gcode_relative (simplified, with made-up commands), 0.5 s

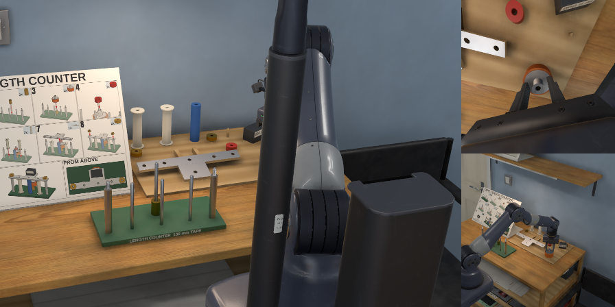R 634 -170 919, 0 0 -100, 54 -84 0, 38. Base. Camera -951 588 1805, 82 -33 -46, -35 -94 6

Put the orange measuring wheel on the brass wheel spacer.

G91 G1 X0.1 Y0.0 Z-0.3 A0.0 B0.0 C0.0 S0.0
